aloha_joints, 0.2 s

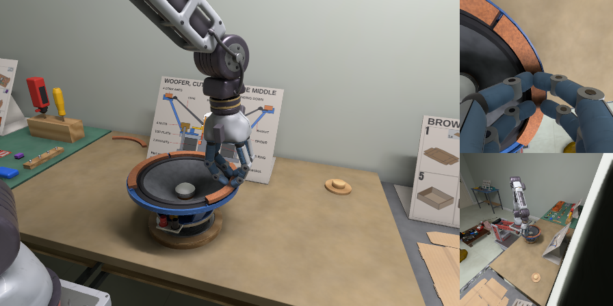R joints 38 9 122 -6 44 61, 639 -287 160, 3 -12 -99, -9 -99 12, 0, tips 19 -9 145, 18 3 143, -18 12 146, -18 -9 145. Torso joints 330. Base. Camera 108 -412 488, 87 22 -45, 26 -96 5
[0.671, 0.150, 2.131, -0.110, 0.768, 1.061, 0.00, 0.019, -0.009, 0.145, 0.018, 0.003, 0.143, -0.018, 0.012, 0.146, -0.018, -0.009, 0.145, 0.330, 0.000, 0.000, 0.000]

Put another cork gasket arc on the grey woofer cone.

[0.671, 0.157, 2.137, -0.112, 0.755, 1.063, 0.00, 0.018, -0.004, 0.143, 0.018, -0.002, 0.141, -0.018, 0.001, 0.142, -0.018, 0.000, 0.141, 0.330, 0.000, 0.000, 0.000]
